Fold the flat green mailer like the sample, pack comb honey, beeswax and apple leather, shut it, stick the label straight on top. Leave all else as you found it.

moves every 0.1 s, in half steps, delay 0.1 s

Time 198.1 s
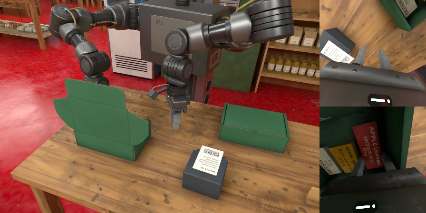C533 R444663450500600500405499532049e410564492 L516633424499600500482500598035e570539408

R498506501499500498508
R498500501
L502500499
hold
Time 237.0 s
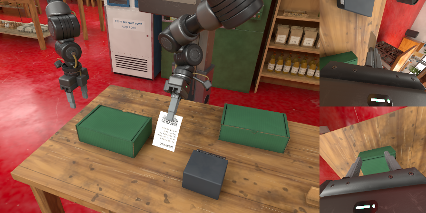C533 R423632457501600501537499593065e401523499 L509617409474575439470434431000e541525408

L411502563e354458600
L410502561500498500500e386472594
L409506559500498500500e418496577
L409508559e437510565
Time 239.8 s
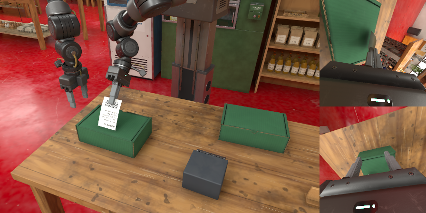C533 R423632457500600500537499593065e401522499 L458626444476574438472433431000e496533449

L517560543506500500500e510564513
L514562535506500498500
L511554522506500498500
L505542513506500498516
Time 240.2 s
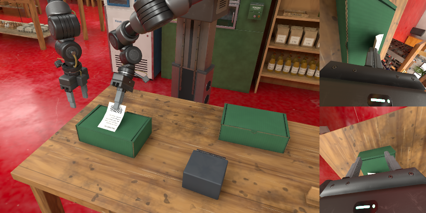C533 R423632457500600500537499593065e401523499 L460637451477577440471436429000e497545451

L502524506
L501512502
hold
hold
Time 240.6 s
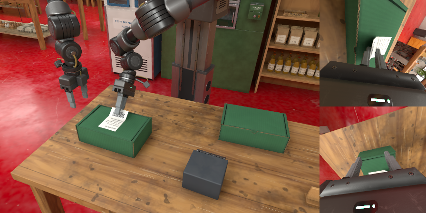C533 R423632457500600500537499593065e401523499 L461643452477578442470438427016e498549452

hold
hold
hold
L502498499
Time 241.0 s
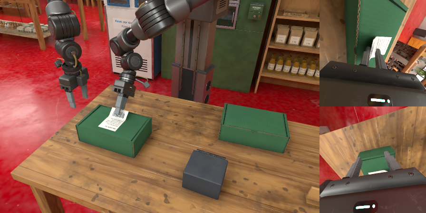C533 R423632457500600500537499593065e401523499 L461643452477578442470438427016e499549452

hold
hold
hold
L504488500504500499500
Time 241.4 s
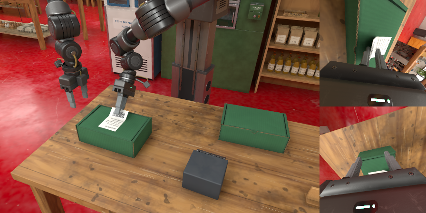C533 R423632457500600500537499593065e401523499 L461643452477578442470438427016e499549452

L513474506509500496500
L535466512515500494500
R507500497 L557464519520500492500e512454454
R539496485 L578458508520500492500e511426451
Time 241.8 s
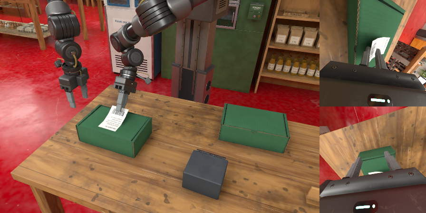C533 R423632457500600500537499593065e401523499 L464639454479582447469443424016e500545448

R573494472 L592452488517500493500e518416446
R595494463 L603458473514500492500e534428433
R599500463 L608470469516500492500e545438433
R599506462 L608480464517498493500e557448431
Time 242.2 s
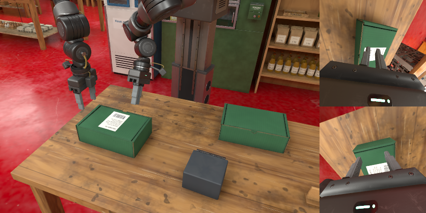C533 R434631453501600500537499593065e408523493 L481630453483589457466454418016e504531436

R593516464 L608486464517498493500
R578540470 L608494464516500492500
R563556475 L600496465514500492500e607500417
R538562487 L568500476e577508444
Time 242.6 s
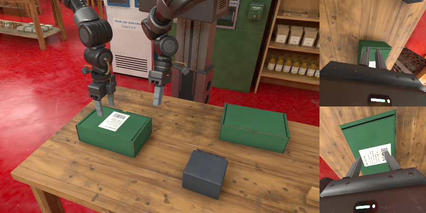C533 R453635445500600501537499593065e422529483 L503627446487594467465465413016e518524421

R515550494498500501500
R499538503
R495522504 L495498504
R497514503
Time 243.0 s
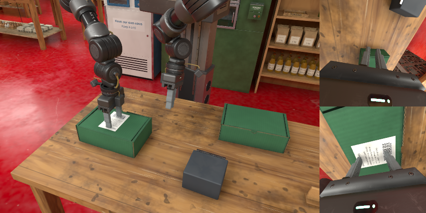C533 R458645443500600500537500593065e429537482 L512627442488595471464469412016e528525414

R496510501
R496496501
R496482501504502499460
R496476501502502499460
